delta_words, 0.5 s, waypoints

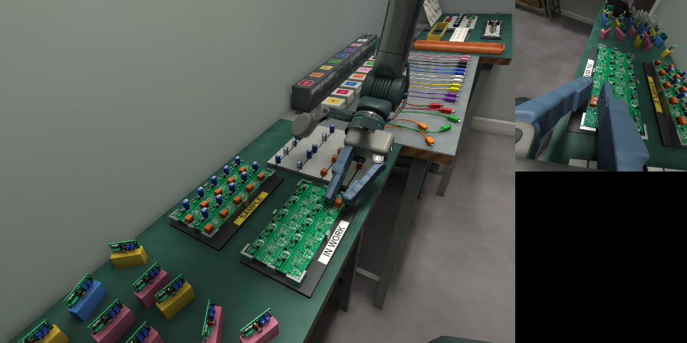R 112 377 419, -51 52 -68, -81 -1 59, 14. Base. Camera 424, -5 59 81, 100 9 0

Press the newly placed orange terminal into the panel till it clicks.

R right 15 up 3 away 5 tipaway 0 B500500500
